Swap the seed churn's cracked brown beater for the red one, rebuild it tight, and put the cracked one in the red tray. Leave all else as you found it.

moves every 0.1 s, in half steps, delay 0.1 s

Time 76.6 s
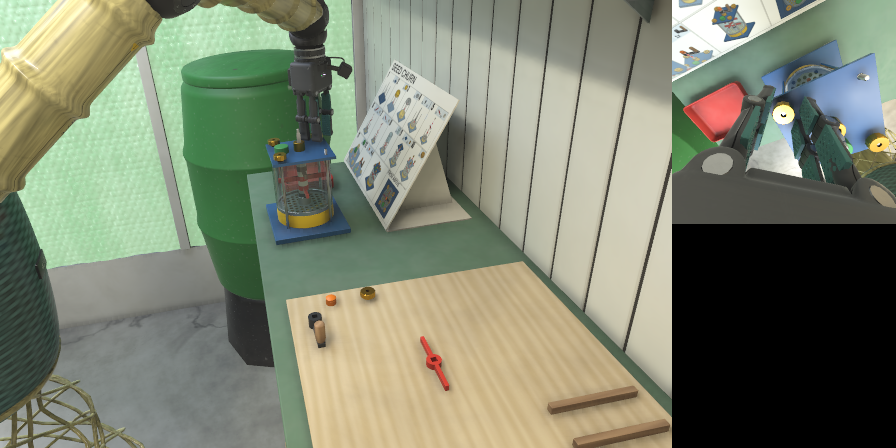C528 R485593527500600499435500424032e448503417

R498498501500610500500e452464526
R498498501500584500500
R500500500500538500500
hold
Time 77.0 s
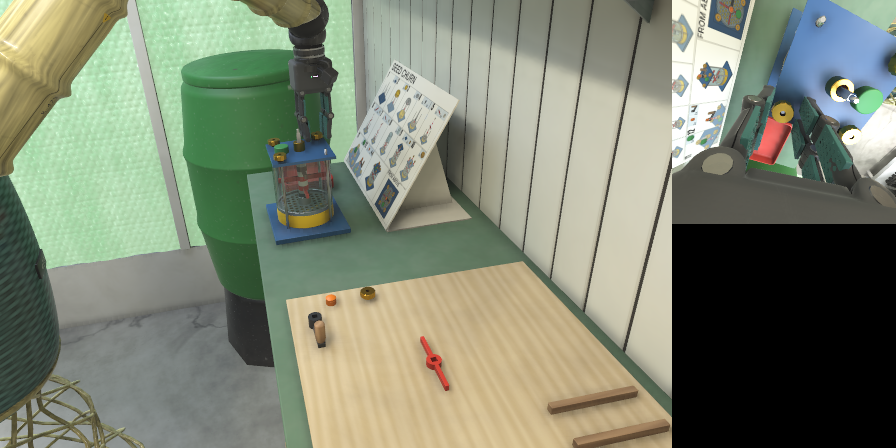C528 R485593527500600499404500473032e441498421

R502500499500500500485
hold
hold
R498500501
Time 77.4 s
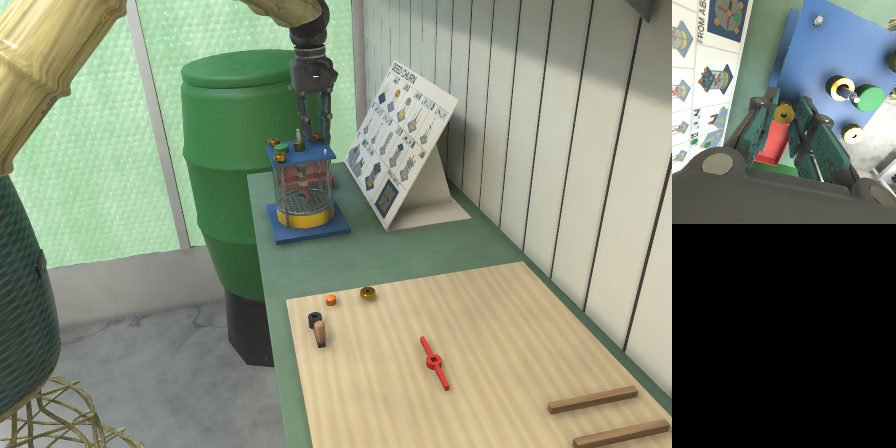C528 R485593527500600499404500473023e441498421

hold
hold
R498500501502454499490e524514484
R498500501502406499500
R498500501500388500500e551538469
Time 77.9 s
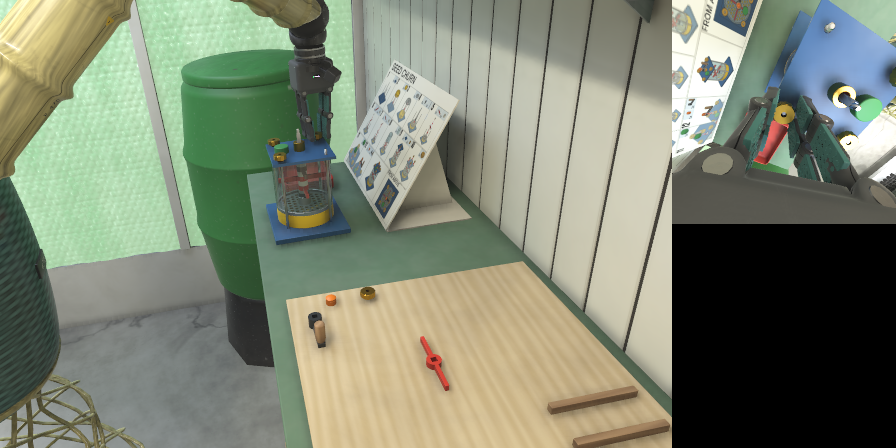C528 R485593527500600499412500452022e442499420

R498500501500388500500
R498500501501386502500e549544471
R498500501501386502500e548546474
R498500501501386502500e545546477
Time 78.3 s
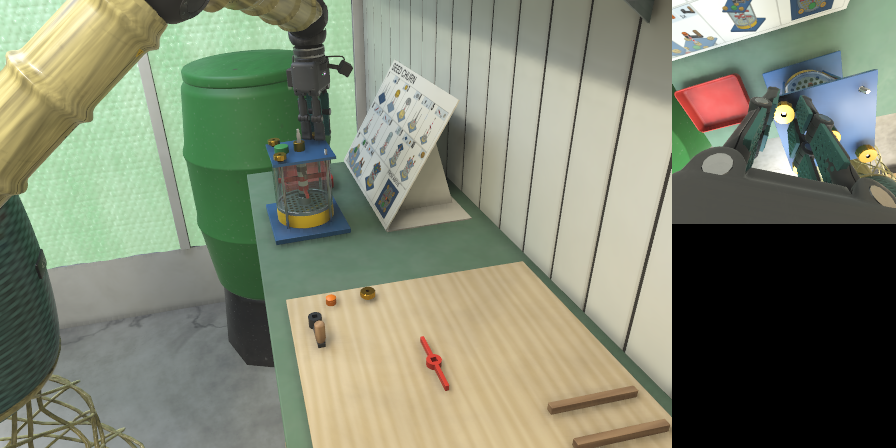C528 R485593527501600500487500401022e454509413

R497500499501386502500e542546480
R497500499500388500500e539546483
R499500498500388500500
R499500498500386500500e532542487
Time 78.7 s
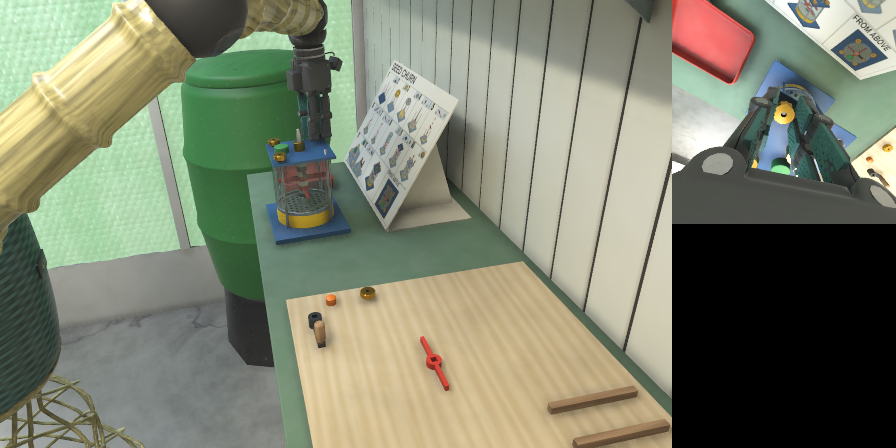C528 R485593527501600500565499424022e462518409

R499500498500386500500
R499500498500390500500e528544491
R499500498500392500500
R499500498500392500500e523540494
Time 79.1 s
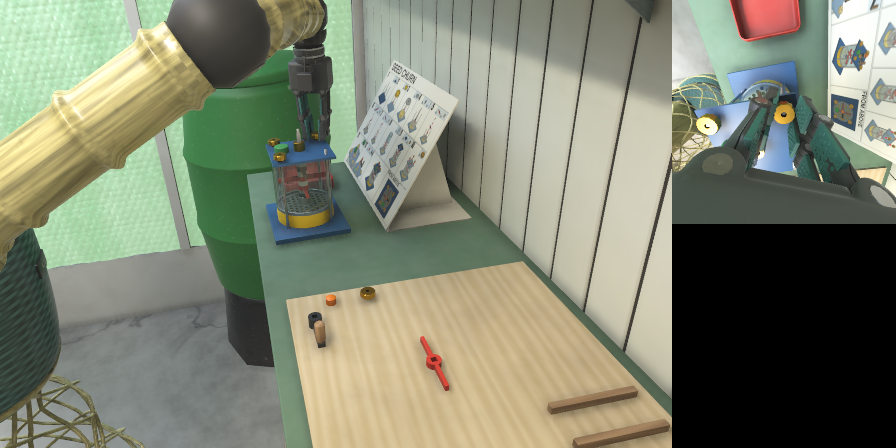C528 R485593527501600501599499486022e467525408

R499500498500392500500
R499500498500394500500e520538498
R499500498500394500500
R499500498500392500500e516534499
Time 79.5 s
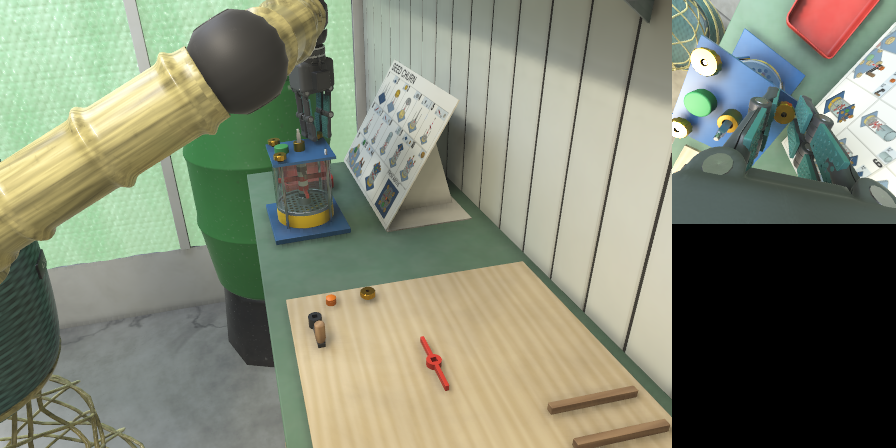C528 R485593527500600501579500561022e471532407

R499500498500392500500e517536501
R499500498500394500500e515534499
R499500498500394500500e513532500
R499500498500394500500
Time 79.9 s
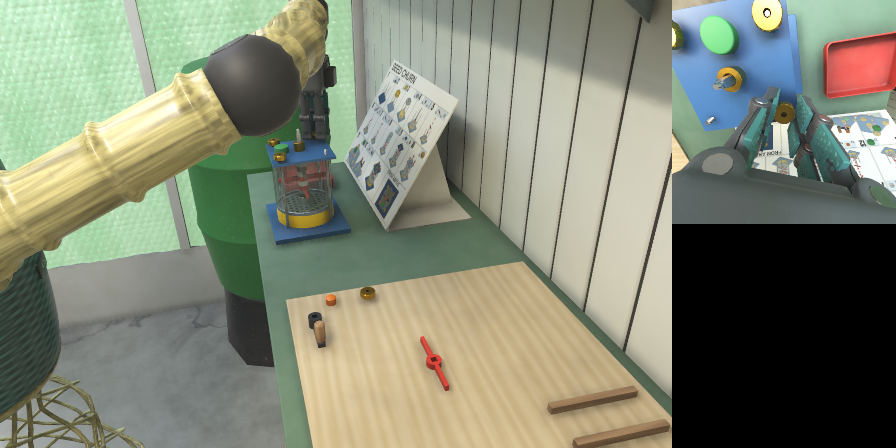C528 R485593527500600500511500599022e474539407

R499500498500394500500e511528501
R499500498500392500500
R499500498500392500500e509528501
R499500498500410500510
